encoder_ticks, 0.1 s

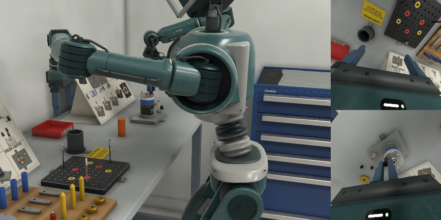R joints 39 115 -50 123 -78 73 -136, 272 -472 134, 0 0 -100, 52 86 0, 13. L joints 102 15 -94 83 -79 91 -113, 483 21 188, 0 0 -100, 0 100 0, 110. Torso joints 402. Base. Camera 28 1324 570, 10 -95 -28, -99 -10 1
2492,3354,1477,3442,1159,2878,503,13,3204,2219,982,2987,1151,3082,766,110,402,0,0,2048

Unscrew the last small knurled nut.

2500,3346,1476,3438,1159,2890,327,28,3204,2219,982,2987,1151,3082,766,110,402,0,0,2048
